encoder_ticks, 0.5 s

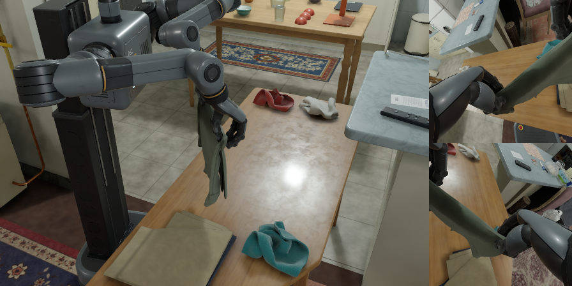R joints 61 107 -52 134 104 -63 18, 456 -254 1054, -25 -11 -96, 85 46 -27, 4, tips 19 42 121, 25 62 125, 6 62 125, -13 57 121. L joints 101 34 -74 128 89 -100 136, 367 -69 1052, -23 -10 -97, -90 -37 25, 3, tips 17 -42 121, 25 -62 125, 6 -62 125, -13 -56 122. Torso joints 636. Base. Camera 629 -1134 1657, -18 80 -57, 98 21 -1
2746,3269,1452,3575,3230,1335,2254,4,19,42,121,25,62,125,6,62,125,-13,57,121,3203,2436,1211,3500,3058,914,3591,3,17,-42,121,25,-62,125,6,-62,125,-13,-56,122,636,0,0,2048

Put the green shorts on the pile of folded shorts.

2747,3275,1453,3577,3234,1337,2252,0,21,66,109,24,43,117,6,52,121,-14,56,121,3202,2438,1213,3504,3058,914,3589,0,21,-68,108,23,-41,117,6,-51,121,-13,-54,121,636,0,0,1850
